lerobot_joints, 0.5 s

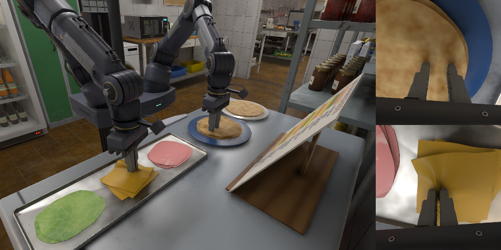R joints 22 38 14 87 -35 57 -14, 516 -328 22, 0 0 -100, 39 -92 0, 4. L joints -25 57 -2 69 -19 62 39, 553 -4 36, 1 0 -100, 10 -100 1, 23. Torso joints 525. Base. Camera 920 -577 402, -57 67 -48, 75 66 4
{"right_j1.pos": 21.9, "right_j2.pos": 37.9, "right_j3.pos": 14.3, "right_j4.pos": 86.7, "right_j5.pos": -34.6, "right_j6.pos": 57.1, "right_j7.pos": -14.2, "right_grip.pos": 4, "left_j1.pos": -24.7, "left_j2.pos": 57.5, "left_j3.pos": -1.9, "left_j4.pos": 69.2, "left_j5.pos": -18.8, "left_j6.pos": 62.4, "left_j7.pos": 39.1, "left_grip.pos": 21, "t1.pos": 524.8, "forward.pos": 0.0, "left.pos": 0.0, "turn_left.pos": 0.0}

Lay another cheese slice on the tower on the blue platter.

{"right_j1.pos": 20.3, "right_j2.pos": 33.1, "right_j3.pos": 15.7, "right_j4.pos": 84.4, "right_j5.pos": -31.8, "right_j6.pos": 64.4, "right_j7.pos": -15.8, "right_grip.pos": 5, "left_j1.pos": -23.5, "left_j2.pos": 52.3, "left_j3.pos": -1.9, "left_j4.pos": 71.2, "left_j5.pos": -18.7, "left_j6.pos": 65.3, "left_j7.pos": 36.4, "left_grip.pos": 21, "t1.pos": 524.7, "forward.pos": 0.0, "left.pos": -0.1, "turn_left.pos": 0.0}
